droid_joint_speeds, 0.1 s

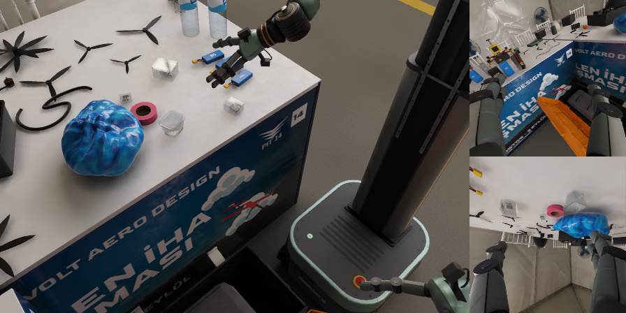R joints -49 26 121 -46 -53 -2, 289 -456 187, 59 -59 -55, 68 73 -6, 126, tips 0 -75 146, 12 74 147, -12 74 147. L joints -15 22 90 105 -29 -24, 512 256 190, 83 -48 -29, -56 -74 -36, 126, tips 0 75 145, 12 -74 147, -12 -74 147. Torso joints 865. Camera 826 260 862, -41 -49 -77, -76 65 -1

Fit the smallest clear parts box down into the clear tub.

[0.02, -0.01, -0.02, 0.00, 0.01, -0.01, 0.00, 0.000, 0.010, 0.000, 0.000, -0.010, 0.000, 0.000, -0.010, 0.000, 0.01, 0.00, 0.01, -0.03, 0.00, 0.05, 0.00, 0.000, 0.000, 0.000, 0.000, 0.000, 0.000, 0.000, 0.000, 0.000, 0.000]
